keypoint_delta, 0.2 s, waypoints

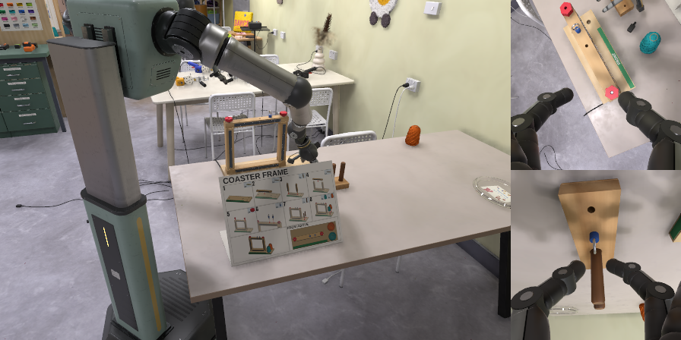R 281 750 1341, 47 87 15, -31 0 95, 21, tips 0 -20 145, 23 101 131, 0 19 147, -23 102 129. L -114 372 1452, 51 86 8, -25 23 -94, 48, tips 0 33 145, 23 -103 129, 0 -32 147, -23 -103 129. Base. Camera 1594, 0 49 87, 100 -1 0

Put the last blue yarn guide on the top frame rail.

R501507502500499496501499497t500500500i500503497m500500500r500500500 L500500499t500501500i500500501m500500500r500500500 B500500500
